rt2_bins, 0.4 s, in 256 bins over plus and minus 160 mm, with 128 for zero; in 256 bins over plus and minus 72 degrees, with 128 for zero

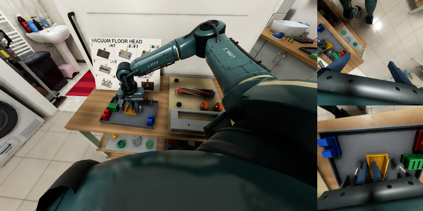R 461 -145 876, 0 -1 -100, 54 84 0, 13. L 364 203 1162, 0 0 -100, 0 100 0, 110. Base. Head -34 49. Camera 94 -44 1300, 55 -37 -75, -57 -82 0

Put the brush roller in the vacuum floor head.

0 127 125 167 128 128 126 213 128 128 128 128 128 128 0 128 128 128 128 128
